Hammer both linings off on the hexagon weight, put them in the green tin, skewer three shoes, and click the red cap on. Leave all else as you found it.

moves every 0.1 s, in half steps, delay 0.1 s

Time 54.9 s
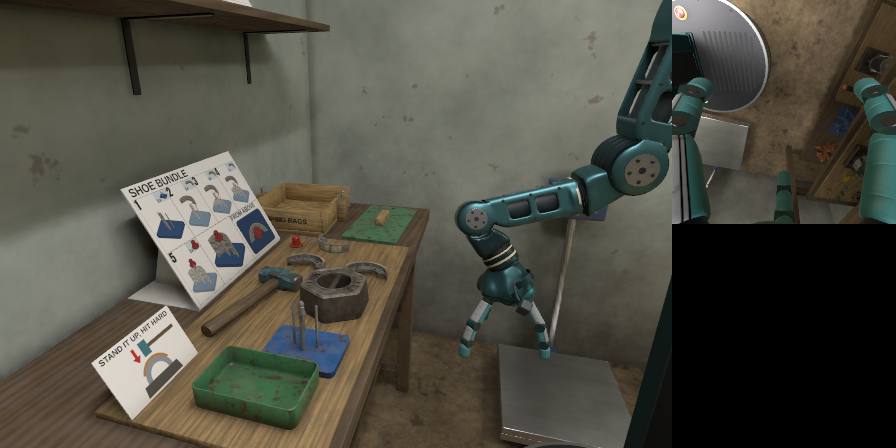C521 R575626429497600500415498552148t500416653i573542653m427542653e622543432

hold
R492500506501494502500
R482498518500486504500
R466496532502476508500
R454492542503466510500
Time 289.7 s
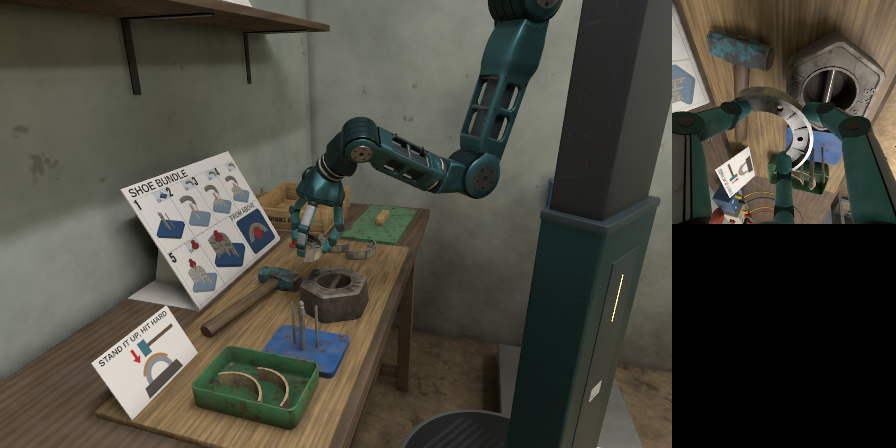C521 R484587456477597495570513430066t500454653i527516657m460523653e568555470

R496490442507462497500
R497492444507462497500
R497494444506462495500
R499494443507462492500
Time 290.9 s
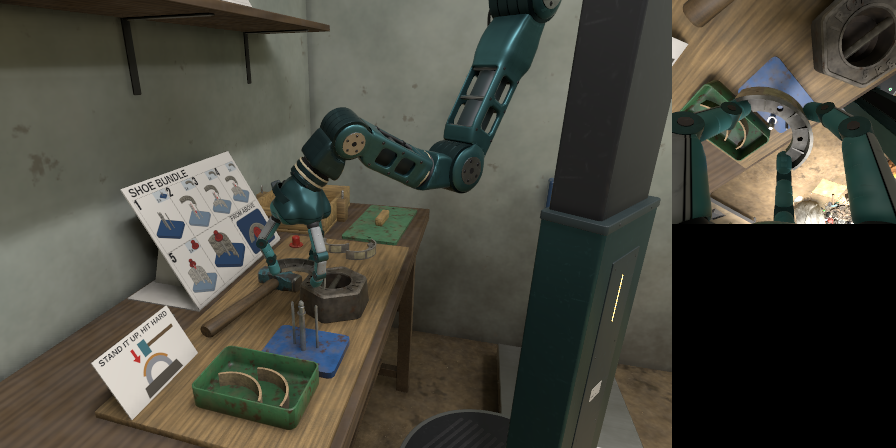C521 R483583420498600502600502507066t500454653i527516657m460523653e555548455

R499524465503478492500
R500540482501488497500
R502530495
R502510499500500500500
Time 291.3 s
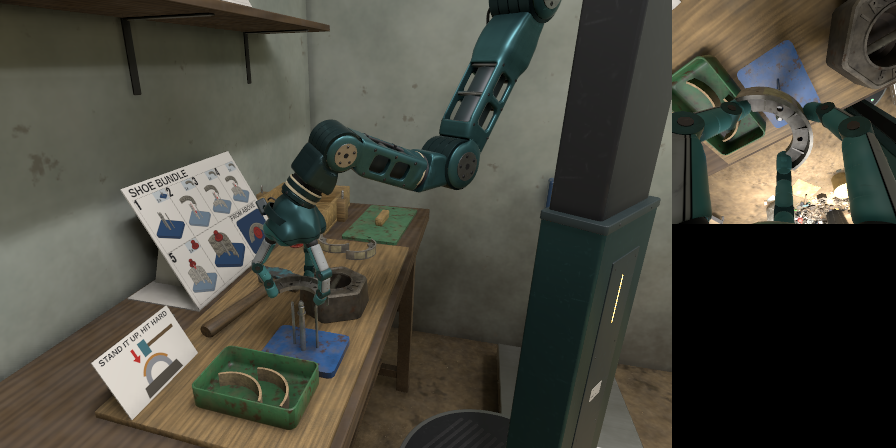C521 R483589413503600505598496521066t500454653i527516657m460523653e551545451

hold
hold
R498508501
R498516501497498499500
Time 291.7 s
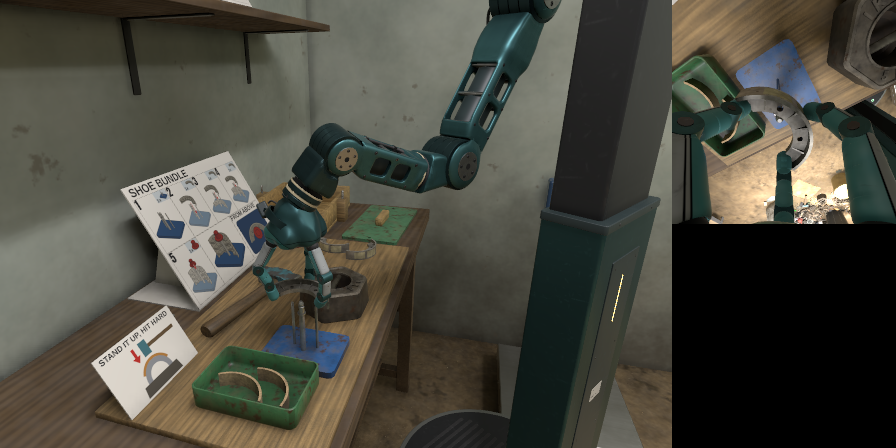C521 R483589413503600505598496521066t500454653i527516657m460523653e551545451

R499518503
R499514503
R501510502
hold
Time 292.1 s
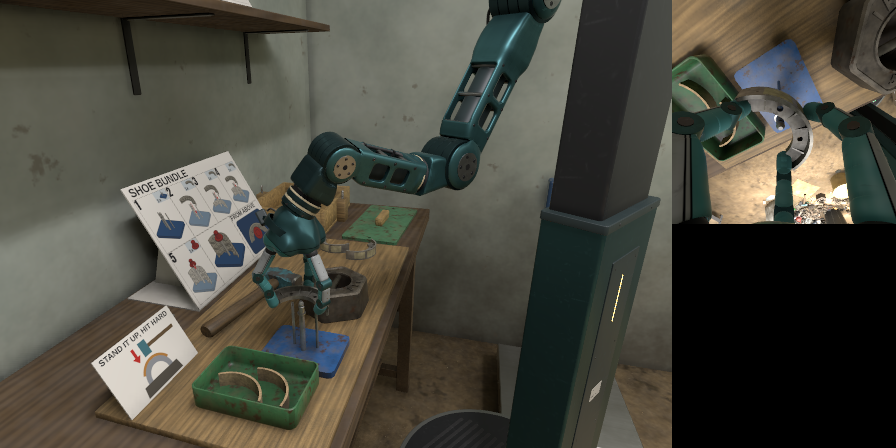C521 R483593414503600504598496522066t500454653i527516657m460523653e552545452

hold
R499500498
hold
hold
hold
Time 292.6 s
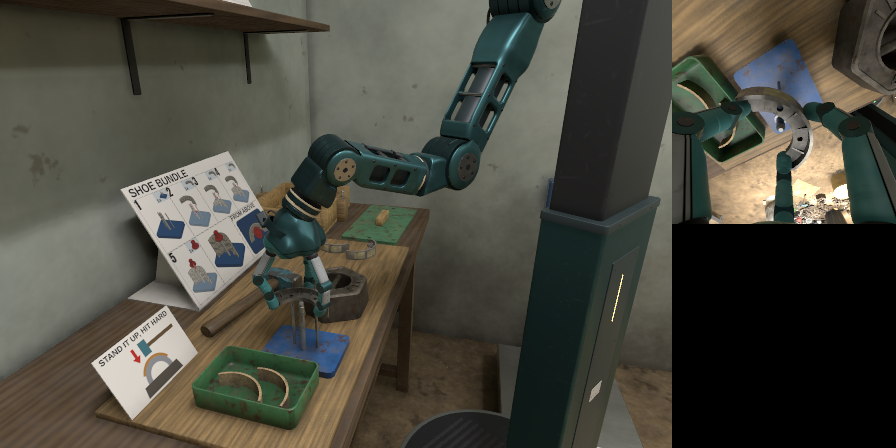C521 R483594414503600504598496522066t500454653i527516657m460523653e552545452

R503502501
R503506501
R500510500
R500510500
R500508500
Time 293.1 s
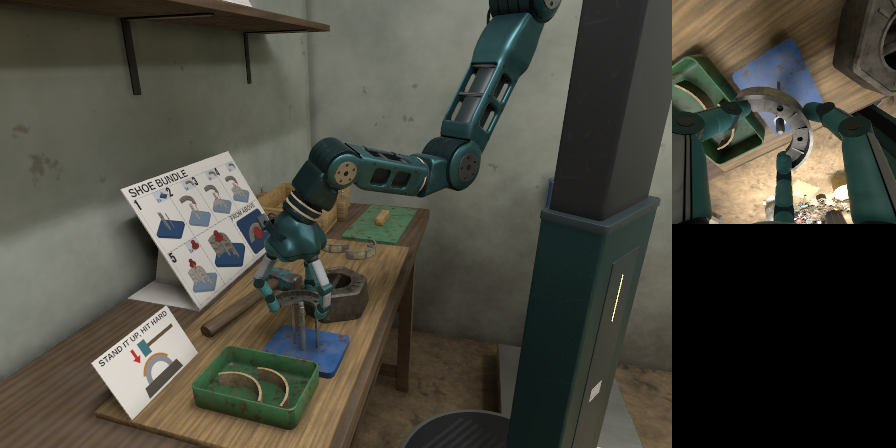C521 R483595413503600504598496522066t500454653i527516657m460523653e552546452

R500510500
R500510500
R501508502
hold
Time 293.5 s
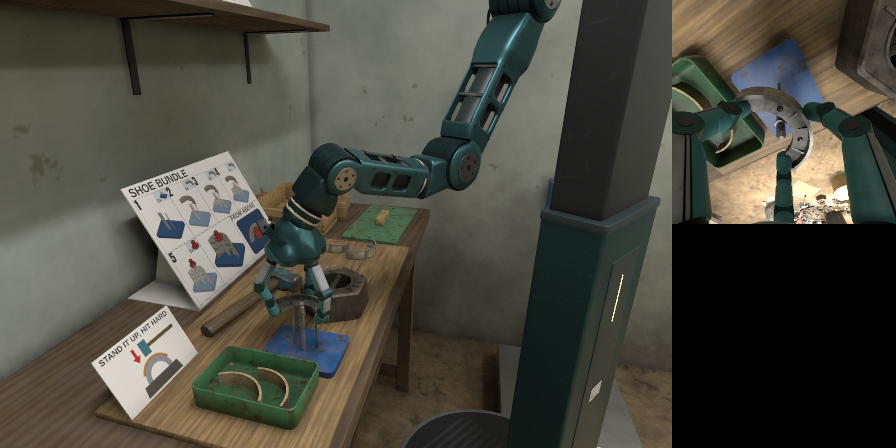C521 R483597413503600504598496522066t500454653i527516657m460523653e552546452

hold
hold
R500516500
R499534498
R500544500
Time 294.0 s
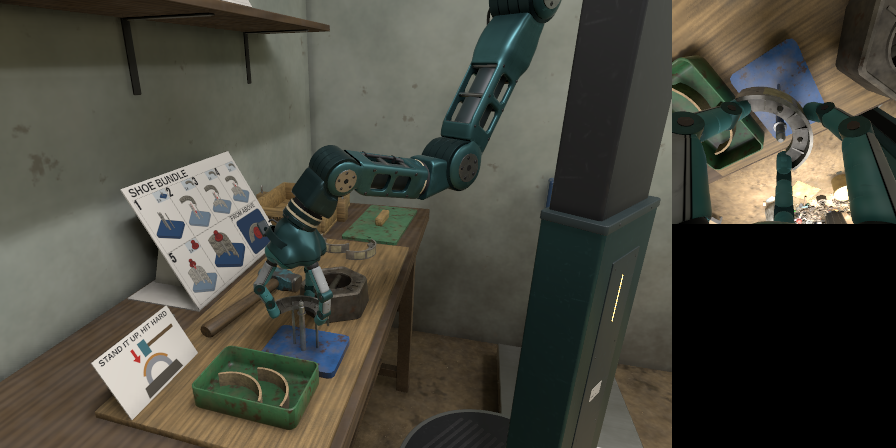C521 R483599414503600504598496522066t500454653i527516657m460523653e552546453

R500544500
R502544499
R502542499
R500534500
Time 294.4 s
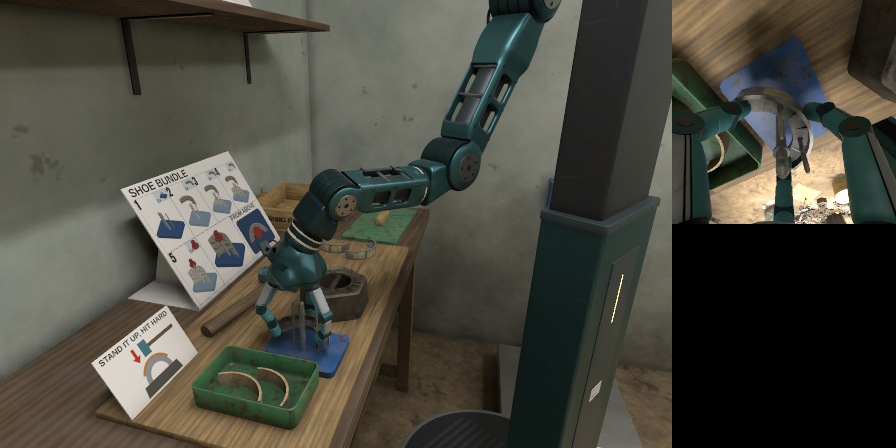C521 R483609414504600504598496522066t500454653i527516657m460523653e552546453

R500524500
R500512500
hold
hold
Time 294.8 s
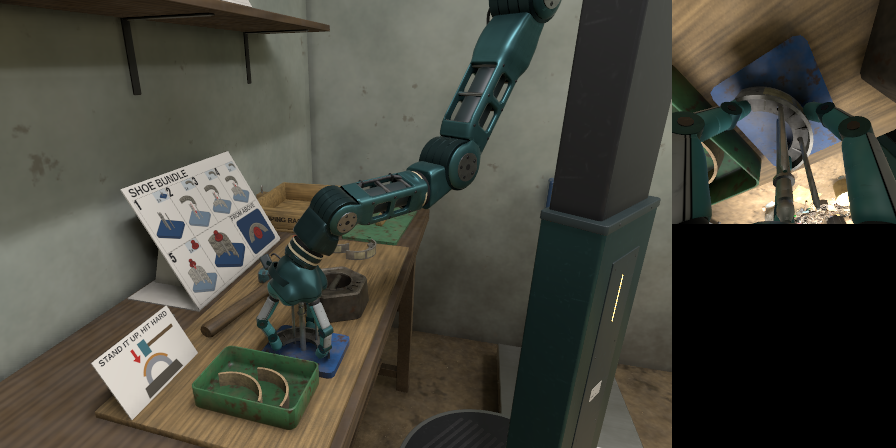C521 R483614413503600504598496522066t500454653i527516657m460523653e552545452

Rt500495500i508504500m498501500
Rt500491500i517510501m496502500
Rt500489500i518510501m495503500
Rt500497500i516509499m497502500
Rt500503500i506503497m500500499
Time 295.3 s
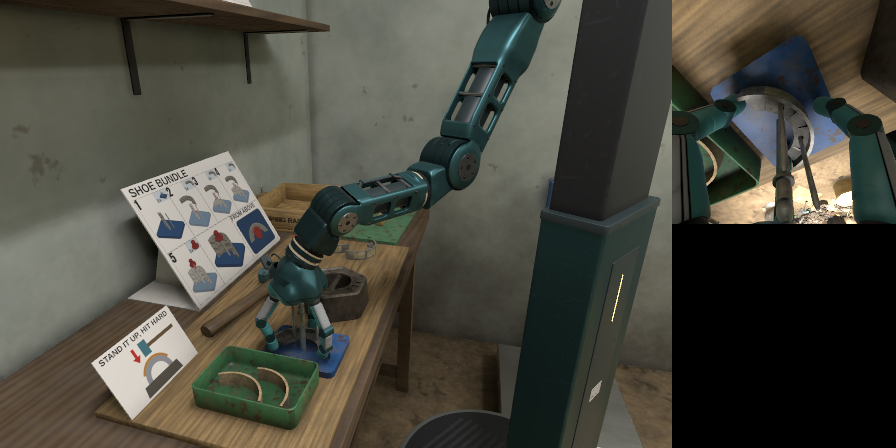C521 R483614413503600504598496522084t500446653i541524658m457525653e552546452

Rt500505500i503502497m501499500
Ri500500497
Rt500502500i498499497
hold
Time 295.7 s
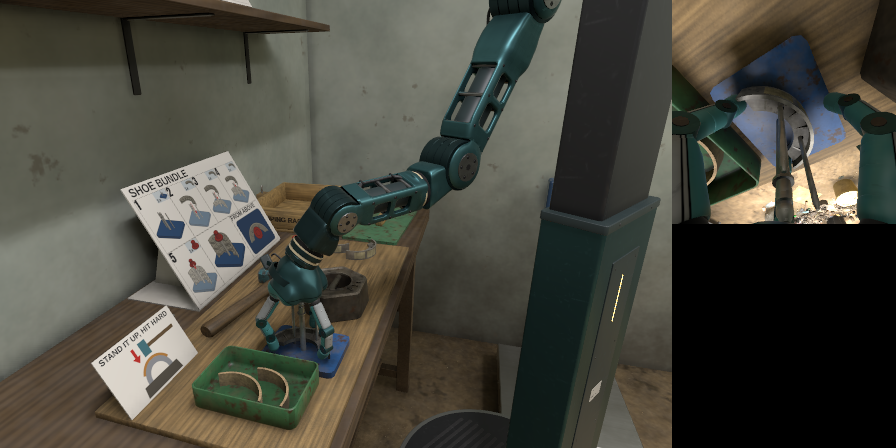C521 R483614413503600504598496522087t500449653i547527654m456525653e552546452

hold
hold
R499482498
R497458495
R499428494
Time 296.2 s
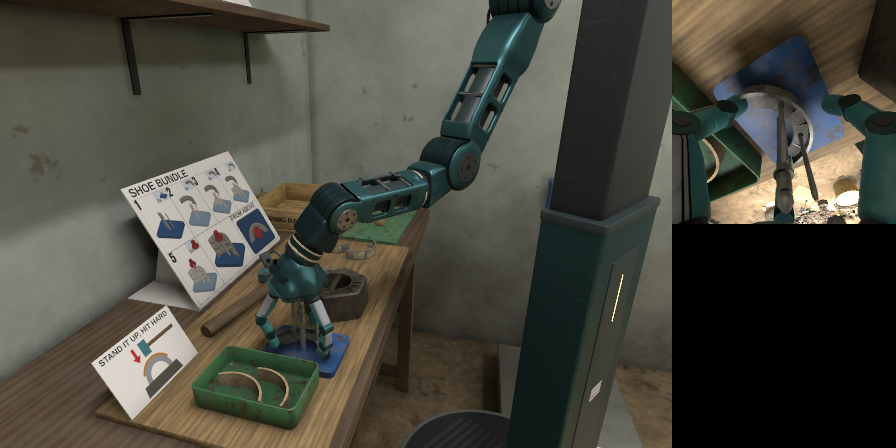C521 R483611413503600504598496522085t500450653i545526653m457525653e552546452

R500408500
R502402508501504502500
R507410519499510503500
R515444541495522507500
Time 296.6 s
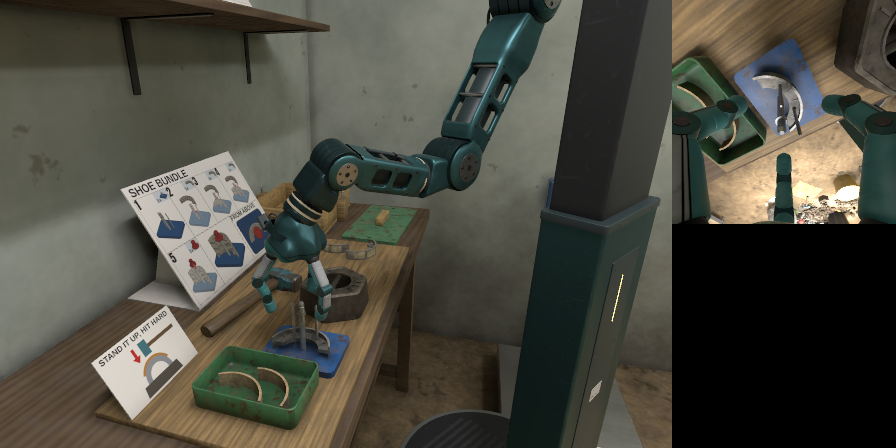C521 R483593414502600503598498520085t500450653i545526653m457525653e552546452

R520478566492534511500
R526498576492538511500
R524502577492540511500
R524504577493540512500
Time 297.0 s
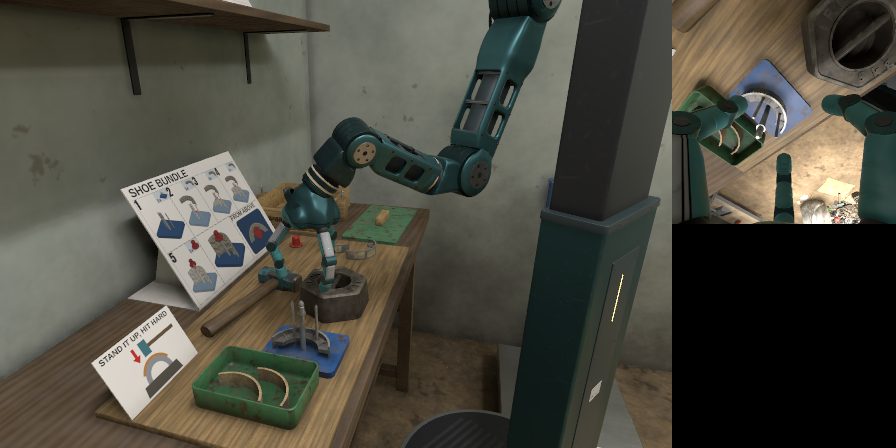C521 R487587427494600497600506496085t500450653i545526653m457525653e560551460

R524504577493540512500
R523506576492540511500
R523508576493540508500
R523508576495540507500
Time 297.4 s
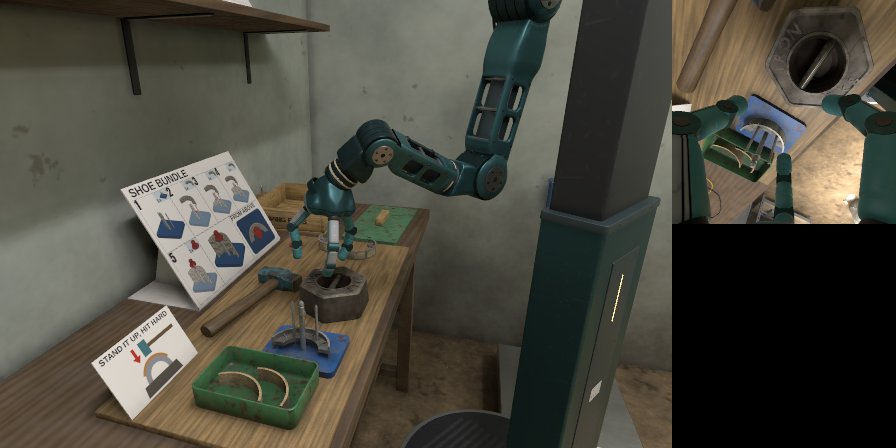C521 R492588443484599494593513466085t500450653i545526653m457525653e571556468

R524508577495540507500
R524508577496540506500
R524510577495542504500
R522510578496542502500
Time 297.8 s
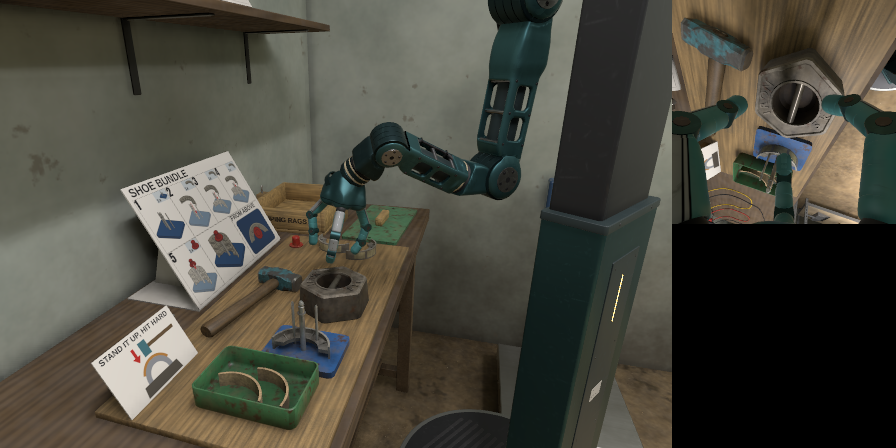C521 R497590460478597495578515439085t500450653i545526653m457525653e581557474

R522510578498542501500
R522512578499542498500
R524512577498542496500
R524512577497542495500
